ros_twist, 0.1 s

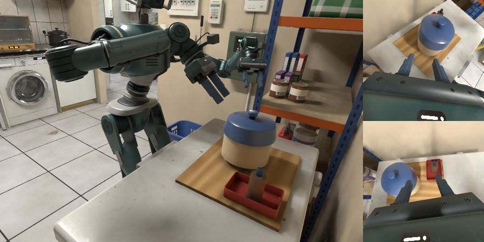R 547 -233 1138, 70 13 -70, 17 -98 -1, 60. L 535 108 1102, 41 -59 -70, -82 -57 0, 48. Base. Camera 788 -804 1325, -50 76 -41, 82 57 6

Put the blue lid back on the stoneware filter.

right_twist: {linear: {x: -0.015, y: -0.048, z: 0.010}, angular: {x: -0.04, y: -0.03, z: -0.06}}
right_gripper: {position: 0.060}
left_twist: {linear: {x: 0.000, y: 0.000, z: 0.000}, angular: {x: 0.00, y: 0.00, z: 0.00}}
left_gripper: {position: 0.048}
cmd_vel: {linear: {x: 0.000, y: 0.000}, angular: {z: 0.00}}
